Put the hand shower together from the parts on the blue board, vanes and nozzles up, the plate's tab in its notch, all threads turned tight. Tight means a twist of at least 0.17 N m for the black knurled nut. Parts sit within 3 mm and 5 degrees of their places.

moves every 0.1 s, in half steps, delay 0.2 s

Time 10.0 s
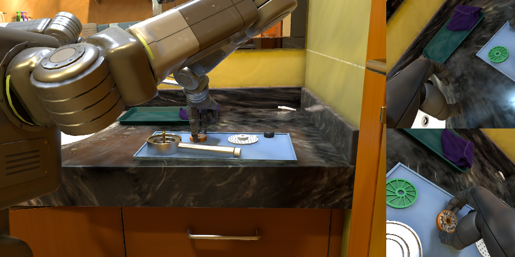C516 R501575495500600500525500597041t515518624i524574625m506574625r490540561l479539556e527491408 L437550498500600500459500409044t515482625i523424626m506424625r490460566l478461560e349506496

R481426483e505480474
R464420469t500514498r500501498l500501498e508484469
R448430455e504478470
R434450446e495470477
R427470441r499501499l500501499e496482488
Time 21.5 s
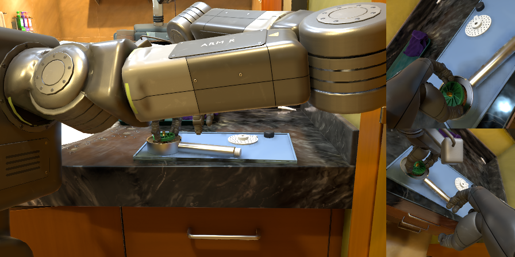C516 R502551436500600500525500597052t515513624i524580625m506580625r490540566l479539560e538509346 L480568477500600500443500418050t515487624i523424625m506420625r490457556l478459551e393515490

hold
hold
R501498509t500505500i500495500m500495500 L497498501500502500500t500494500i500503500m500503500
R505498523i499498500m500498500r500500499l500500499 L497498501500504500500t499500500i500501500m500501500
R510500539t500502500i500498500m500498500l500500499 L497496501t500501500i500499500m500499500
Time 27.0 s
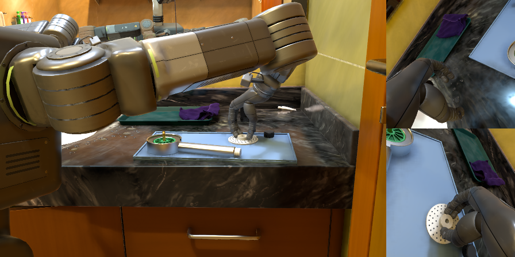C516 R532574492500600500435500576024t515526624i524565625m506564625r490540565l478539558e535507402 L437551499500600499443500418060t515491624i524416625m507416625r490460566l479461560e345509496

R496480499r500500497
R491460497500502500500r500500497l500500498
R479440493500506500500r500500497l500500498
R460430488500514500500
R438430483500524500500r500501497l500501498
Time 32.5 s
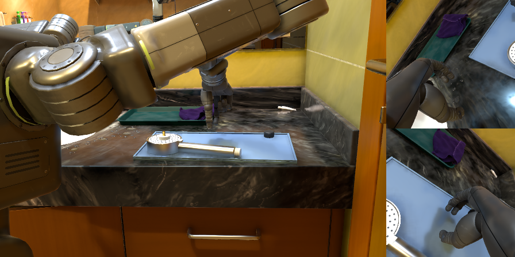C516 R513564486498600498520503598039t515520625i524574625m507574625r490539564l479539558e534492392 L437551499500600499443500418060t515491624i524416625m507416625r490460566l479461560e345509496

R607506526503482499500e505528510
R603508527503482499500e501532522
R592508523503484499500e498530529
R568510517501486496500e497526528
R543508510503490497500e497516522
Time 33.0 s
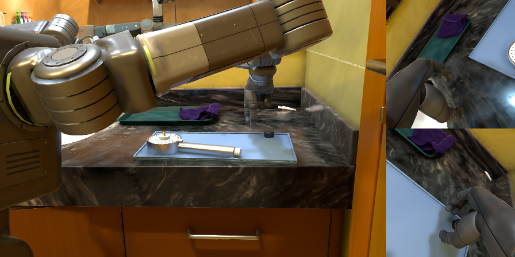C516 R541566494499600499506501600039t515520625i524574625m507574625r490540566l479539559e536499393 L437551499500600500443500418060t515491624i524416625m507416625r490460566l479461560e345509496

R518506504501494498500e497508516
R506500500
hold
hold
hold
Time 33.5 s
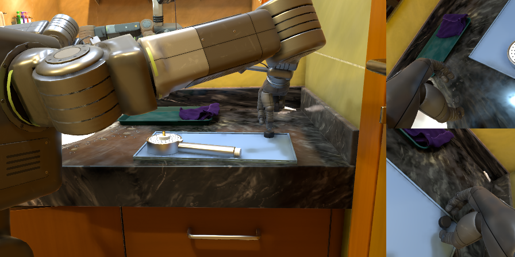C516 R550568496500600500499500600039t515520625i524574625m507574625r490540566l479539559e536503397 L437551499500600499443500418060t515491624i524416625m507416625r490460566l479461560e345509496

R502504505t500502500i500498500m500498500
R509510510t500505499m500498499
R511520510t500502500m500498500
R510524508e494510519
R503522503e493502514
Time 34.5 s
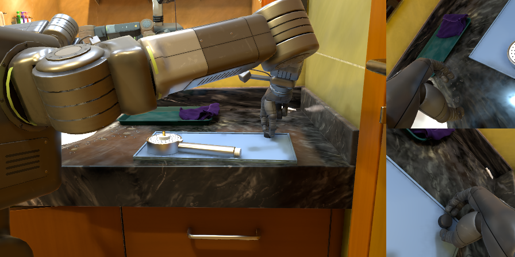C516 R552574498500600499500501600035t515522624i524572625m507572625r490540566l479539559e535505401 L437551499500600500443500418060t515491624i524416625m507416625r490460566l479461560e345509496

hold
R496498492t500502500i500499500m500499500
R496498488t501507499i500497500m500497499r500500499l500500499
R496496486t500502500i500499500m500499500r500500501l500500501
R497496490t500499500i500499500r500500501l500500501
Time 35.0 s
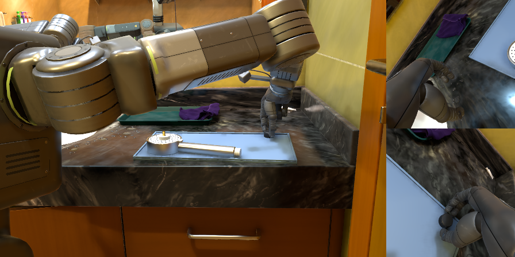C516 R552574497500600499499501600031t515524624i524570625m507570625r490540566l479539559e535505400 L437551499500600499443500418060t515491624i524416625m507416625r490460566l479461560e345509496

R498500495
R497504497
hold
hold
hold
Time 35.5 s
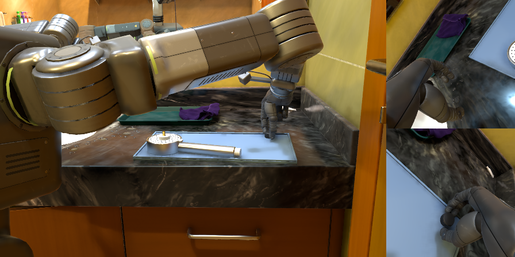C516 R552575496500600500500500600031t515524624i524570625m507570625r490540566l478539560e535505399 L437551499500600500443500418060t515491624i524416625m507416625r490460566l479461560e345509496

hold
hold
hold
hold
hold
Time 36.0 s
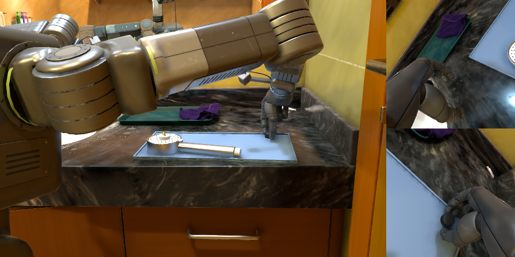C516 R552575496500600499500501600031t515524624i524570625m507570625r490540566l478539560e535505399 L437551499500600500443500418060t515491624i524416625m507416625r490460566l479461560e345509496

R496496499t500505500i500495500m500495500
hold
Ri500495500m500495500
Ri500495500m500495500
Rt500501500i500499500m500499500
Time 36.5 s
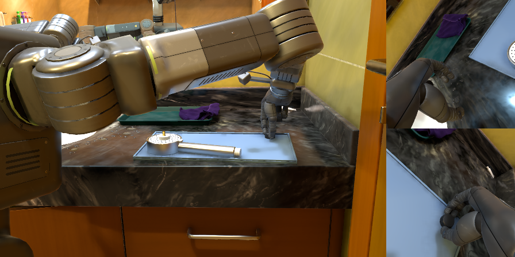C516 R552575496500600499500501600024t515527624i524565625m507566625r490540566l478539560e535505399 L437551499500600500443500418060t515491624i524416625m507416625r490460566l479461560e345509496

Rt500507498i499498499m500498498r500500499l500500499
Rt501514496i499496498m499496497r500500497l501500497
Rt501517495i499493498m499493497
R496490499t501515496r500500497l501501497
R494476498t501514496i499492498r500500497l501500497
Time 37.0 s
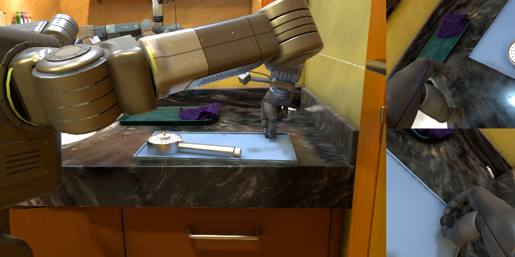C516 R552575496500600499500501600021t515529624i524564625m506565625r490540564l479539558e535505399 L437551499500600500443500418060t515491624i524416625m507416625r490460566l479461560e345509496

R485456495500498500500r500500497l500500498
R467440491500496500500r500500497l500500498
R444432485500490500500
R420440479500478500500r500501497l500501498
R403450475500464500500
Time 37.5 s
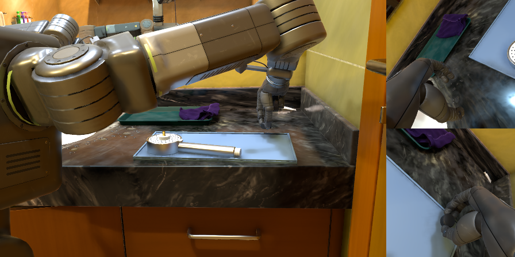C516 R547566495500600500497500600020t515529624i524564625m506565625r490540560l479539554e535501397 L437551499500600499443500418060t515491624i524416625m507416625r490460566l479461560e345509496

R395464474500454500500
R391474473500448500500r499501498l500501498
R389482472500442500500
R389484472499438502500
R389490472499436502500r500502499l500501500
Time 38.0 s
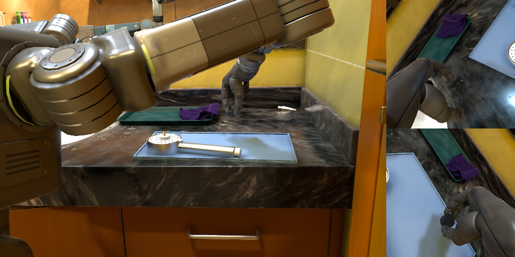C516 R520556488501600500457500590020t515529624i524564625m506565625r490541556l478541551e536496390 L437551499500600499443500418060t515491624i524416625m507416625r490460566l479461560e345509496

R389492472499436502500
R389494472499438502500
R393496472500442500500
R399498474500446500500
R417498478500454500500
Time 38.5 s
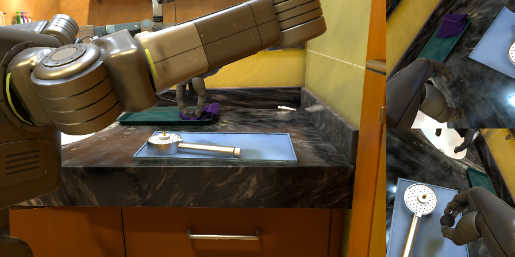C516 R495554482500600500419500559020t515529624i524564625m506565625r490543556l478542551e535497394 L437551499500600499443500418060t515491624i524416625m507416625r490460566l479461560e345509496

R441498486499462502500
R465498490499474502500
R485498495499488502500
hold
hold
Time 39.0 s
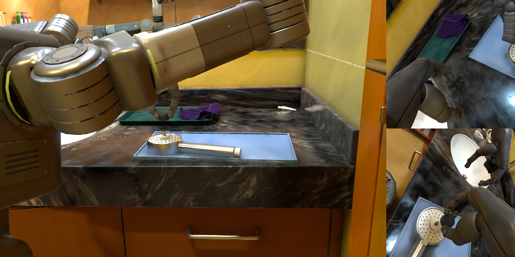C516 R479554478500600500404500528020t515529624i524564625m506565625r490543556l478542551e532498403 L437551499500600499443500418060t515491624i524416625m507416625r490460566l479461560e345509496

hold
hold
hold
R501500498
hold
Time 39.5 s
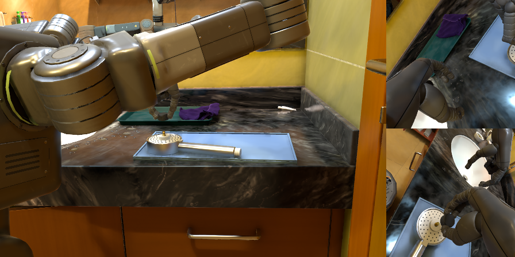C516 R479555478500600500404500529020t515529624i524564625m506565625r490543556l478542551e532498403 L437551499500600500443500418060t515491624i524416625m507416625r490460566l479461560e345509496

hold
hold
R497506497
R498514495
R498524495
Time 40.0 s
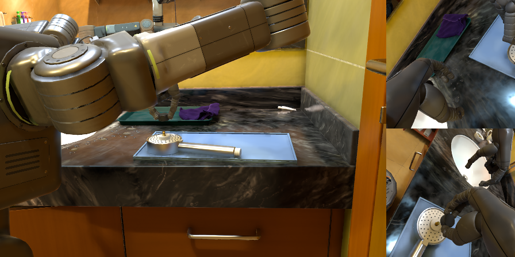C516 R479555477500600500404500529020t515529624i524564625m506565625r490543556l478542551e532498403 L437551499500600499443500418060t515491624i524416625m507416625r490460566l479461560e345509496

R499528496
R499524497
R499516497
R498510499
R498510499
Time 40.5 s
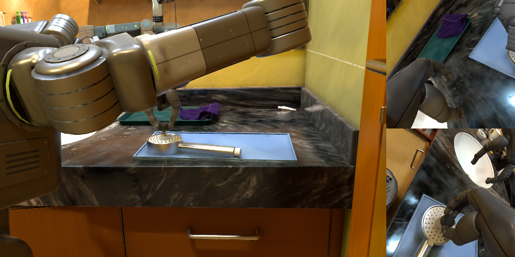C516 R479561477500600500404500529020t515529624i524564625m506565625r490543556l478542551e533500403 L437551499500600499443500418060t515491624i524416625m507416625r490460566l479461560e345509496

R498510499
R501510498
hold
Rt501513496i498491497e497492501
hold
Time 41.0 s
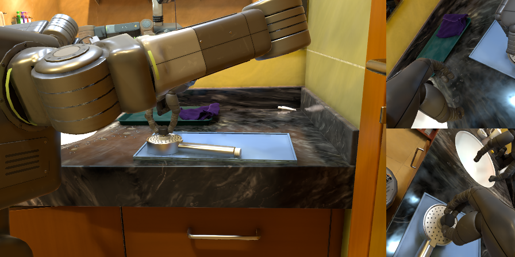C516 R479564477499600500404499529020t515530624i524564625m506565625r490543556l478542551e533502403 L437551499500600499443500418060t515491624i524416625m507416625r490460566l479461560e345509496

hold
R501500498
R501500498499506497500
R501500498499516497500
R501500498500534500500
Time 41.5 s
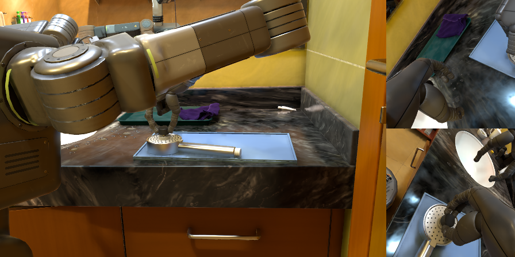C516 R479564477500600500405500530020t515530624i524564625m506565625r490543556l478542551e532500403 L437551499500600499443500418060t515491624i524416625m507416625r490460566l479461560e345509496

R501500498500554500500
R501500496500566500500
R501500498501572498500
R499500497501572498500
R499500497501562498500
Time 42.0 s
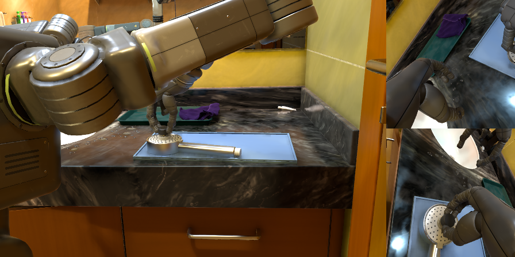C516 R479564477500600500428500569020t515530624i524564625m506565625r490543556l478542551e532491397 L437551499500600499443500418060t515491624i524416625m507416625r490460566l479461560e345509496

R501500498500552500500e441410512
R501500496500546500500e449434512
R499500496500544500500e472466507
R499500496498548499500e496498505
R499500497498556499500e518528508
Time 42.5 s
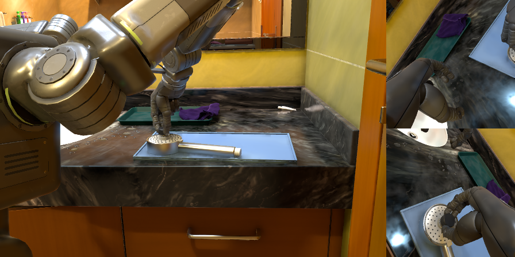C516 R478564477500600500463500593020t515530624i524564625m506565625r490543556l478542551e522473398 L437551499500600499443500418060t515491624i524416625m507416625r490460566l479461560e345509496

R499500497500564500500e527546514
R499500497503574499500e524556527
R501500498501586498500e511560548
R501498498500588500500e497552558
R499500497500576500500e496566560
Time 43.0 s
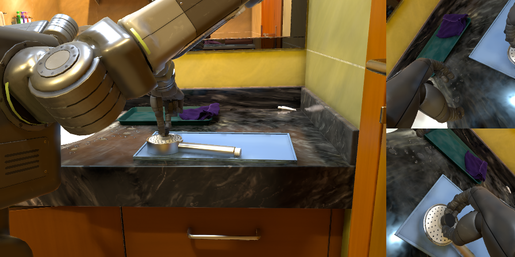C516 R478564477500600500525500597020t514530624i524564625m506565625r490543556l478542551e525482404 L437551499500600500443500418060t515491624i524416625m507416625r490460566l479461560e345509496

R499498497500552500500e499564546
R501500498498526499500
hold
R499498496
hold
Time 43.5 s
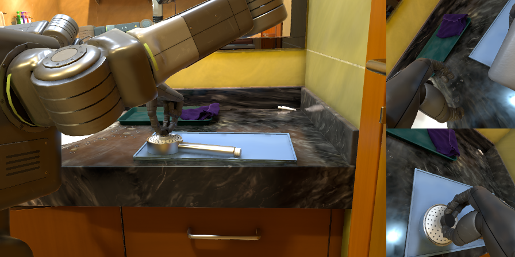C516 R478564477500600500560500580020t514529624i523563625m506564625r490543556l478542551e525492413 L437551499500600499443500418060t515491624i524416625m507416625r490460566l479461560e345509496

Rt501510498i499494498m500496499 Lt500497500i500504500m500503500
R499498496500498500500t500503500i500498500m500499500 Lt500495500i500505500m500505500
R499498496500496500500t500499500i500501500m500501500 Lt500495500i500505500m500505500
Rt500499500i500501500m500501500 Lt500496500i500505500m500505500
R499494497t500498500i500501500m500501500 L501496496500496500500t500496500i500505500m500505500
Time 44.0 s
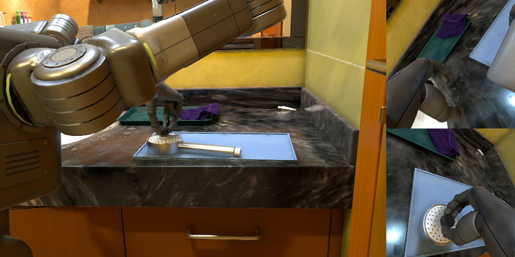C516 R478564477501600500559500581022t514528624i524564625m506565625r490543556l478542551e525492412 L437551499500600499443500418053t515487624i524420625m507419625r490460566l479461560e345509496

R498482495t500497500i500502500m500502500 L509494492498482499500t500496500i500503500
R505470491t500493500i499507500m500506500r500499502l500499501e507494486 L521490488498464499500t500499500i500501500m500501500
R534468476t500492500i499511499m500510499r500498504l501498503e526496454 L541490478496446499500t500494499i500503499m500503499r500499499l500500499
R566476461t500493500i500508500m500508500r500497505l501498506e543504424 L557492469494434498500t500499500i500501500m500501500r500499500l500499500
R590486455m500504500r500499506l500500504e553516402 L571500461492426499500t500495499i500502500m500503499r500500499l500500499e638472486
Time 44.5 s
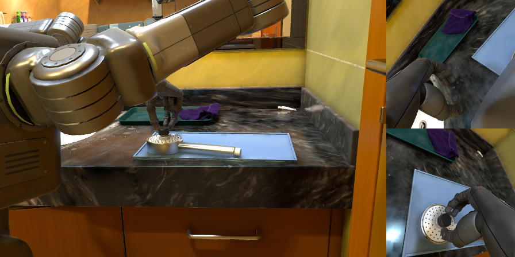C516 R480559475501600500558500581037t514521624i523573625m506573625r490542558l478541552e527491408 L441549497501600498464498407041t515482624i524426625m507425625r490460566l479461559e355506496

R600490456501498503500t501498500i500500501l500500502e546512389 L580500458492420499500t500501500i500499500m500499500r500500501l500500501e645442465
R605494458504496508500i500499500m500499500r500500504l500500502e543518375 L581504456492414499500i500499500e647426447
R607496460507492515500r500500502e538538359 L580504458492412497500m500498501e639434427
R604504462517484536500r500500502e531568335 L578506457493412496500e631482433
R593508469529474552500l500500501 L576508458493416496500
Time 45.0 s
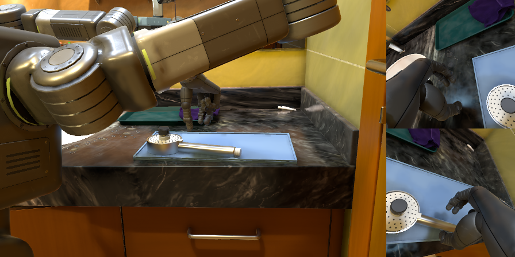C516 R506558465495600502556501583044t515518624i524576625m506576625r490540565l478540558e539496378 L461551486506600492533491406040t515481624i524426625m507425625r490460566l478461560e391493486

R571508478534472556500 L567514464492424497500
R549508487530476548500 L554514472492430497500
R523502495518486527500l501499501 L534514482492442497500e560526455
R506498500 L518510489494456498500e540516465
R496496501 L506504496499476497500e522506480
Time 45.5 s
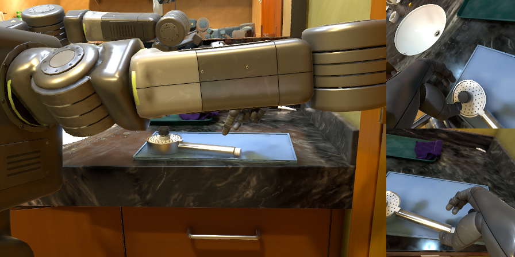C516 R521560460454587518538501592044t515518624i524576625m506576625r490541566l478540559e540513350 L478554478512599492583485447040t515481624i524426625m507425625r490460566l478461560e415500472

hold
hold
hold
hold
hold
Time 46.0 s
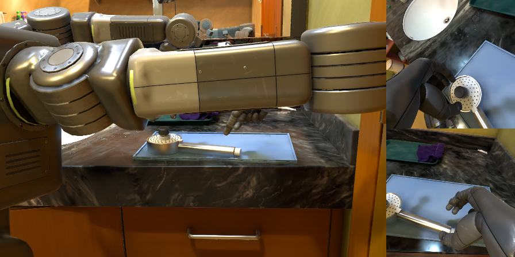C516 R521560460454587519538500593044t515518624i524576625m506576625r490540566l479539560e540513350 L479555477514599493588484456040t515481624i524426625m507425625r490460566l478461560e417501470

hold
R494496498
hold
R496496499
hold
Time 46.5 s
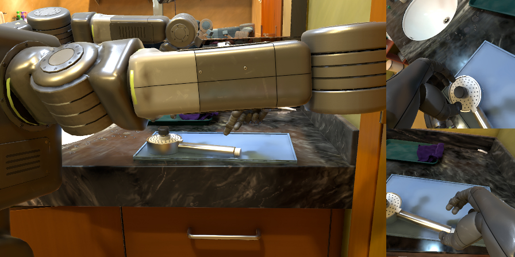C516 R521560460454587519538500593044t515518624i524576625m506576625r490540566l479539560e540513350 L479555477514599493588484456040t515481624i524426625m507425625r490460566l478461560e417501470

hold
R488512504 L496508499i500499500
R480528508 L496520499t500495500i500501500m500503499r500500499l501500499
R480548508 L496532501t500499500m500502500
R488556504e504496518 L496536501t500497500m500502500
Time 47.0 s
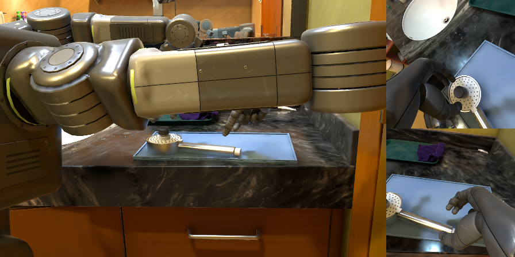C516 R519561461454587519538500593044t515518624i524576625m506576625r490540566l479539560e540512351 L479556477514599493588484456040t515481624i524425625m507425625r490460566l478461560e417501470

R493550502e503492516 L496530499t500501500m500500501
R496534499e501492511 L497520497l500500501e503508499
R496516499 Lm500499500e504508499
hold
hold
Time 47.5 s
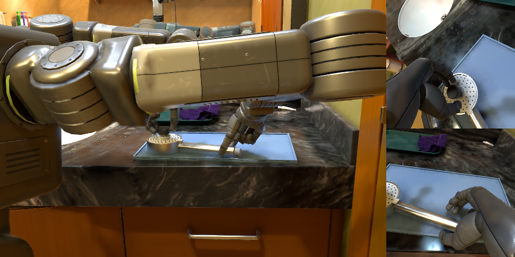C516 R518574462454587518538500593044t515518624i524576625m506576625r490540566l479539560e541511355 L479564477514599493588484456037t515479624i524427625m507427626r490460566l479461559e417505471

hold
L496498499
Rt500505500i500495500m500495500 Lt500496501i500504501m500505500
L497498501500502500500
Ri500495500m500495500 L498498499500504500500t500495500i500505500m500505500
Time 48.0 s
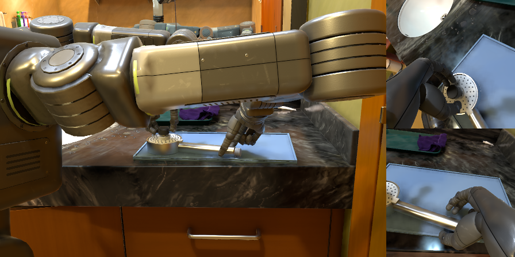C516 R517573462454587519538500593041t515519624i524575625m506575625r490540566l479539560e541511355 L479564477514599493588484456036t515478624i524428625m507427625r490460566l479461560e417505471

Rt500503500i500495500m500495500 L498498499500506500500t500494500i500507500m500505500
Rt500503500i500495500m500495500 L498498499500508500500t500494500i500507500m500505500
Rt500503500i500495500m500495500 L498498499500510500500t500495500i500506500m500501500
Rt500503500i500495500m500495500 L498498499500524500500t500496499i499503499m500502499l500500499
Rt500504500i500495500m500495500 L498498499500546500500t501490497i499505498m500505498r500500498l500500498
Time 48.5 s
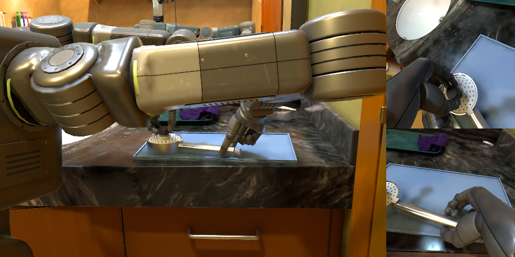C516 R517573462454587519538500593027t515524624i524566625m506566625r490540566l479539560e541511355 L479564478513599492586484451023t515472625i524435626m506433626r490460566l479461560e417505472

Ri500495500m500495500 L497498501501574498500t501486495i499507497m499507497r500500497l501500497e471500528
Rt500499500i500495500m500501500 L497498501501600498500r500500497
R496498499i500495500 L499496502500616500500t500485496i499508498m500507498r500500497l501500497e444508546
Rt500505499i500499499m500497499 L500496500500622500500r500500497e441516548
Rt500513497i499497498m500493498r500500498l500500498 L501496498500624500500t500484496i499508498m500507498r500500497l500500498e434528549
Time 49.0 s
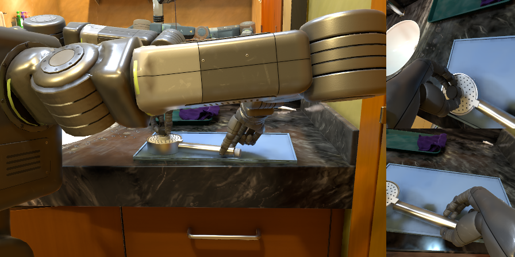C516 R518573462454587519538500593022t516524624i524560626m506563626r490540566l479539560e541511355 L479564478507599486544484412021t516471624i524436625m506435625r490460563l479461557e411504477

Rt501519496i499495498m500491497r500500497 L501496498500624500500r500500497l500500498
Ri499493498r500500497l501500497 L501496498500624500500t500483495i499508498l500500498
Rr500500497 L499498497498624499500r500499498l500499498e436516533
Rr500500497l501501497 L499498497498620499500
Rr500500497 L498498499499614497500
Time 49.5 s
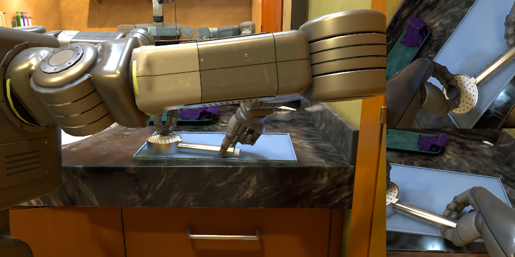C516 R517573462454587519538500593019t516527624i524560625m506562625r490540563l479539557e541511355 L479564477490599488442484420020t515471625i524436625m506435625r490460558l479460553e395509488

Rr500500497l500500498 L498498499499608497500r499499499l500499499
Rr500500497l500500498 L498498499500606500500
L499498497500606500500
L499498497500608500500r500499499l500499499
Rr499501498l500501499 L497498497497608501500e539524484
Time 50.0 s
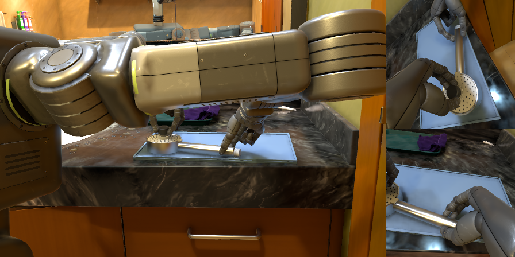C516 R517573462454587519538500593019t516527624i524560625m506562625r490540559l479540553e541511355 L479564478485599502401484505020t516471624i524436626m506435625r490459557l478459552e385516493

L497498497499612502500
L497498497499618502500e570498467
Rr500502499l500501499 L496498494499624502500e582476458
L496496494499624502500e588464448
L495496496500624500500e590466440
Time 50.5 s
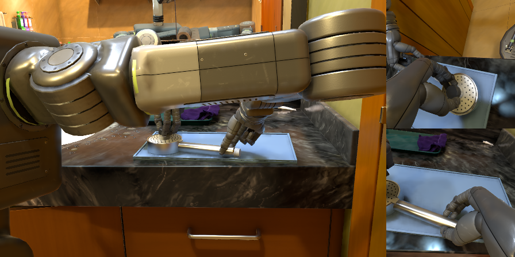C516 R517573462454587519538500593019t516527624i524560625m506562625r490541557l478541552e541511355 L479565478492599514450484585020t515471624i524436626m506436625r490458556l478458551e395522489

L495496496500624500500
L495496496500610500500
L495496496501588503500
L495496496501556503500
L497496497502526501500
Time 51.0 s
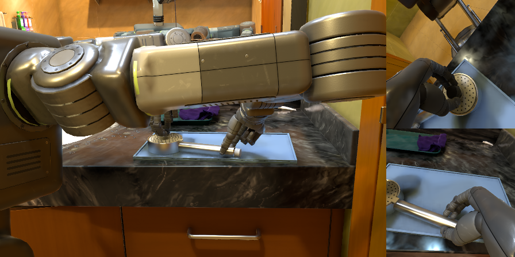C516 R518573462454587519538500593019t516527625i524560625m506562625r490543556l478542551e541511355 L479564478508599513547485587020t515471625i524436626m506436625r490458556l478458551e415516475

hold
hold
Lt500484495r500499500
L497496497500498500500t500492498i499504499m500503499
L497498497500496500500t500501500i500499500m500499500r500501500
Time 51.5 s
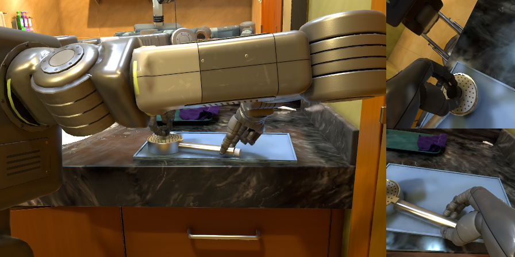C516 R518573462454587519538500593019t516527625i524560625m506562625r490543556l478542551e541511355 L479564478510599512562484577020t515471625i524436626m506436625r490458556l478458551e419515471

L497498497500492500500r500501500
L497496497500488500500t500501500i500498500m500498500e497494501
L497496497500470500500t500501500i500498500m500498500
L498498499501448498500t500502500i500497500m500496500
L499498502501418498500t499505499i500494500m500495500r500502502l500501501
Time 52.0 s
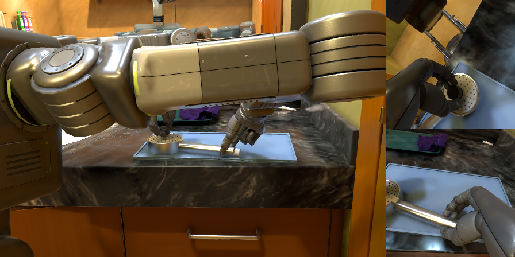C516 R518573462454587519538500593019t516527625i524560625m506562625r490543556l478542551e541511355 L479564478509599512556485581025t516474625i525434626m506434625r490458556l478458551e418515472

L499498502500392500500i499495500r500501506l501502505e435506554
L500498500500378500500t500502500r500501505l500502504
L500496500500376500500l501501506
Ri498494498m500491496 L500496500499376497500t500499500r500500502l501501504e415488549
L500496500499378497500r500500502
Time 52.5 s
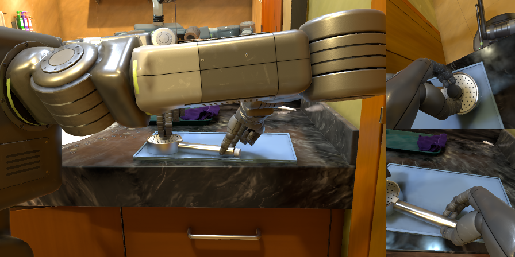C516 R517573462454587519538500593019t516527625i524560625m506562625r490543556l478542551e541511355 L479564478494599515467483593035t515479625i524428626m506429625r490460561l478460556e401516485

L498496499499384497500r500500502l500500502e438452525
L498498499501392498500r500500502l500500501
L497498501500398500500r500500502e473430499
L499498502498402499500r500500502
L499498502498402499500
